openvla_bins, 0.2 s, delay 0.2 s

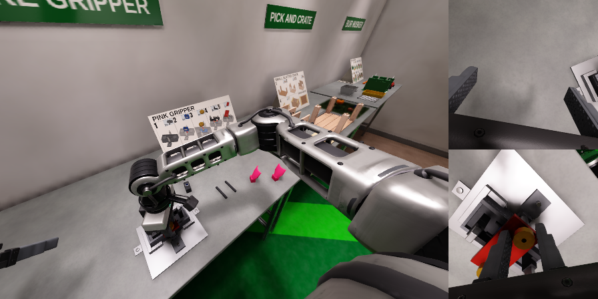R -159 222 435, 0 79 61, 9 61 -79, 31. L -426 202 309, -6 28 96, 100 -6 7, 110. Base. Camera 525, 0 -79 -61

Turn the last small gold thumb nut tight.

128 128 128 128 127 128 37 128 128 128 128 128 128 255 128 128 128
